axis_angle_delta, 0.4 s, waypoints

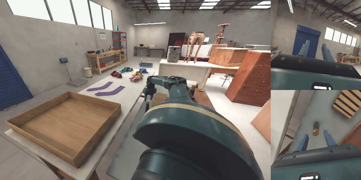R 326 -755 211, 10 -7 -99, -61 -80 0, 52. L 521 260 695, 89 -9 46, -10 -100 0, 42. Base. Head -60 29. Camera 75 -79 696, 44 -76 -48, -87 -50 0

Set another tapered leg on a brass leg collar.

right position: 0.8 -0.5 -6.2; rotation: 0.89 0.42 -0.16 0.1
left position: 0.0 0.0 0.0
base: 0.0 0.0 0.0
head: 0.2 0.0
